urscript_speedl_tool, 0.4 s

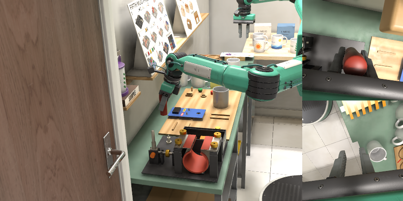R 484 563 2160, 0 100 1, -89 0 46, 28. L 3 661 1480, -32 94 11, 31 -1 95, 32. Base. Camera 849, -3 39 92, 100 7 0

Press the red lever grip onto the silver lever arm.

speedl(in_tool([0.001, 0.000, 0.000, 0.00, 0.00, 0.00]), a=5) # right
rq_move(191) # right
speedl(in_tool([0.006, -0.255, -0.036, 0.00, 0.00, 0.00]), a=5) # left
rq_move(254) # left
set_base([0.000, 0.000, 0.000])
